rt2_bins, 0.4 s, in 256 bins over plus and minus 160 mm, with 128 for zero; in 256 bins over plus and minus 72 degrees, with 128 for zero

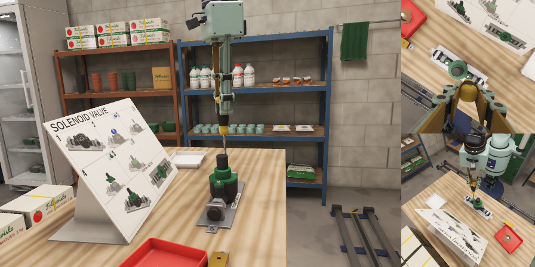R 670 200 255, 0 0 -100, 44 -90 0, 31. Camera 520 949 362, 27 -93 -23, -96 -27 -6

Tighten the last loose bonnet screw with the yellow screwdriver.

0 128 128 139 128 128 140 254
